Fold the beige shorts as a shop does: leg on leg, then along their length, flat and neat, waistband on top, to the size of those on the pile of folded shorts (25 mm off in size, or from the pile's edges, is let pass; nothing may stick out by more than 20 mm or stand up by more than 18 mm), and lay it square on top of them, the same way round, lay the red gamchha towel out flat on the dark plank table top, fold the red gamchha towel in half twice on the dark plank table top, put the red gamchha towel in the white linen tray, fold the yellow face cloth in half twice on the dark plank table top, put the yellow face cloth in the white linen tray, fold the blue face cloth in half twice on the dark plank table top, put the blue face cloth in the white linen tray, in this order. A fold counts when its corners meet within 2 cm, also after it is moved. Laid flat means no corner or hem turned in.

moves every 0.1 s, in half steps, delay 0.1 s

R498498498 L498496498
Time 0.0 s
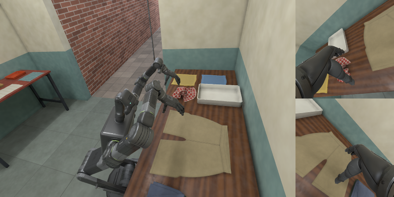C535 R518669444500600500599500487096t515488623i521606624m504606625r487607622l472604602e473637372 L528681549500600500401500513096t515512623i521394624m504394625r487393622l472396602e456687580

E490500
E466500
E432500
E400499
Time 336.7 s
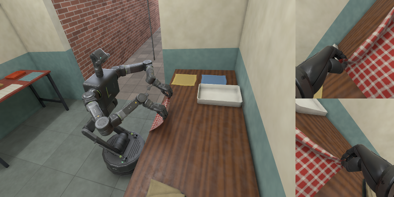C535 R504702468522596484596475487000t517546622i523558626m503552624r488551622l473552609e408671428 L519707537528596500415525546000t515450620i522439626m503442625r487446622l472444609e476667629

R544554486503500510500 L536546489503500510500
R544554486504500511500 L536546489503500510500
R546552485504500511500 L536544489504500511500
R546552485504500511500 L536544489504500511500
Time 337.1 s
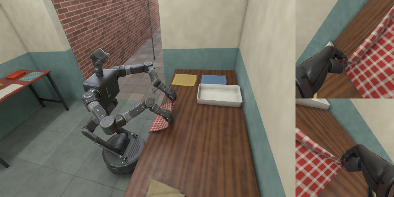C535 R512713465515598486598484487000t517546622i523558626m503552624r488551622l473552609e413674432 L526716535520598502413517546000t515450620i522439626m503442625r487446622l472444609e477670624

R544552486503500510500 L534544489503500510500
R536542489502500508500 L529534491502500508500
R525530492502500506500 L521524493502500506500
R513514496 L511510496
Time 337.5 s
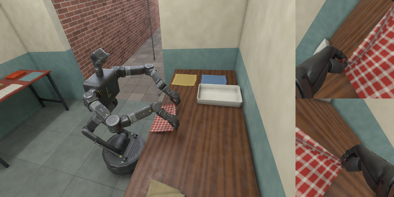C535 R521723463508599488599491486000t517546622i523558626m503552624r488551622l473552609e420677439 L533725533513599505412510547000t515450620i522439626m503442625r487446622l472444609e478673618

hold
hold
hold
hold
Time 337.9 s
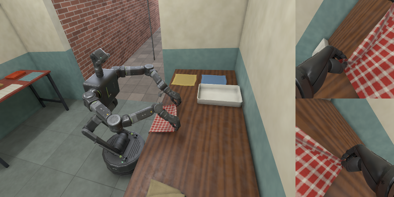C535 R522725462507599488599491486000t517546622i523558626m503552624r488551622l473552609e421678440 L534726532513599505412509547000t515450620i522439626m503442625r487446622l472444609e479674616

hold
hold
L498500501
hold
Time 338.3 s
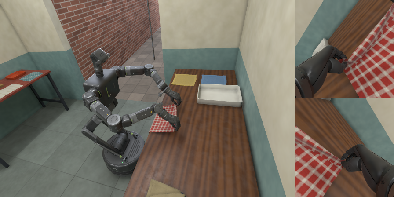C535 R522725462507599488599491486000t517546622i523558626m503552624r488551622l473552609e421678440 L534726532513599505412509547000t515450620i522439626m503442625r487446622l472444609e479674616

hold
hold
hold
hold
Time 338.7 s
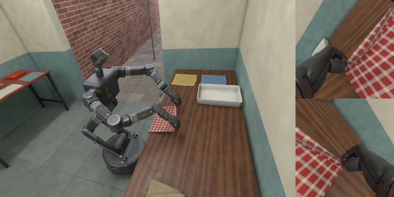C535 R522725462507599488599491486000t517546622i523558626m503552624r488551622l473552609e421678440 L534726532513599505412509547000t515450620i522439626m503442625r487446622l472444609e479674616

hold
hold
B504500500
B512500500
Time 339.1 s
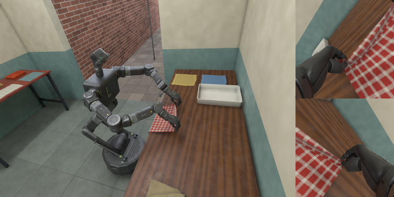C535 R522725462507599488599491486000t517546622i523558626m503552624r488551622l473552609e421678440 L534726532513599505412509547000t515450620i522439626m503442625r487446622l472444609e479674616

B521500500
L506502498501500502500 B530500499
B538500499
B544499499
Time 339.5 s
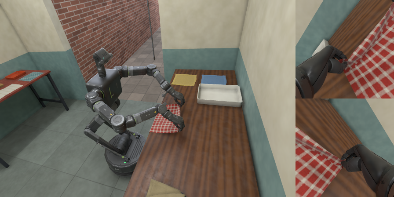C535 R531725459507599488599491486000t517546622i523558626m503552624r488551622l473552609e429678438 L543726529513599505412509547000t515450620i522439626m503442625r487446622l472444609e486674613

B550499500
L498498501 B554500499
B557500499
B558499499
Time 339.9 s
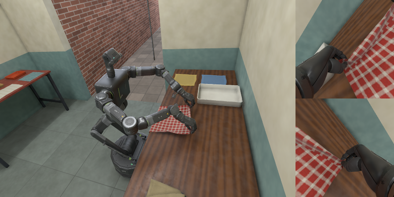C535 R552725452507599489599491486000t517546622i523558626m503552624r488551622l473552609e448678431 L564726522512599505412509547000t515450620i522439626m503442625r487446622l472444609e506674606

B559499500
B556500499
B554500499
B549500499
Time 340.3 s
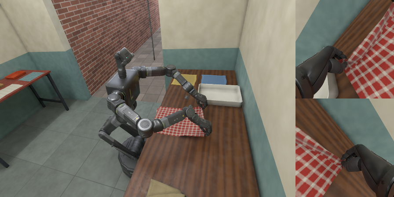C535 R575725444507599489599492486000t517546622i523558626m503552624r488551622l473552609e471678423 L588727513512599505412508547000t515450620i522439626m503442625r487446622l472444609e530674599

B544499500
B536499500
B529500499
B520500499
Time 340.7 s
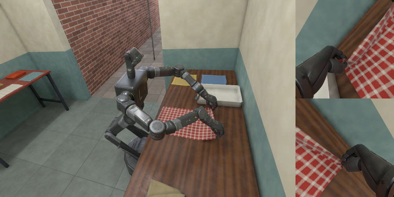C535 R592725438507599489599492486000t517546622i523558626m503552624r488551622l473552609e489678417 L605726508512599505412508547000t515450620i522439626m503442625r487446622l472444609e548674593

B511500500
hold
hold
hold
